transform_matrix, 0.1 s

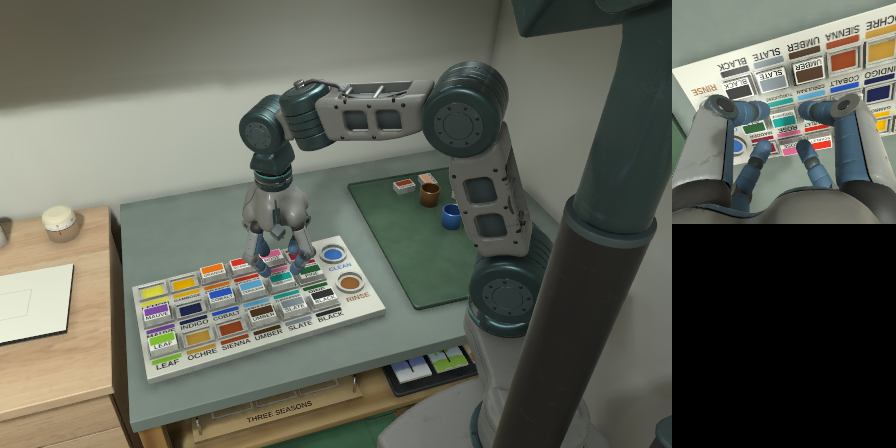R 485 219 108, 1 0 -100, 87 49 1, 53, tips 0 -36 158, 36 0 157, 0 36 158, -36 0 157. Base. Camera -250 427 774, 72 -31 -62, -39 -92 0
matrix: -0.488 0.873 0.008 0.485 0.873 0.488 0.001 0.219 -0.003 0.007 -1.000 0.108; gripper: 0.053; thumb: 0.000 -0.036 0.158; index: 0.036 0.000 0.157; middle: 0.000 0.036 0.158; ring: -0.036 0.000 0.157
base: 0.000 0.000 0.000

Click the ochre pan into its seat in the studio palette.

matrix: -0.362 0.932 0.001 0.469 0.932 0.362 -0.006 0.153 -0.006 -0.001 -1.000 0.109; thumb: 0.000 -0.037 0.158; index: 0.037 0.000 0.158; middle: 0.000 0.037 0.158; ring: -0.037 0.000 0.158
